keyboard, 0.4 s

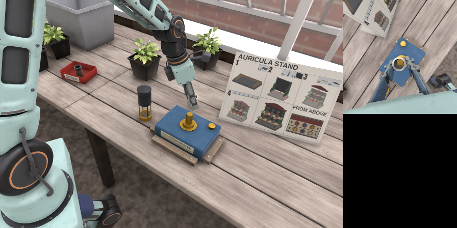R 97 498 607, 33 94 9, 25 0 -97, 36. Base. Camera 697, 3 68 73, 100 -5 0

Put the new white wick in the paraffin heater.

> a3 f18 w1 x6
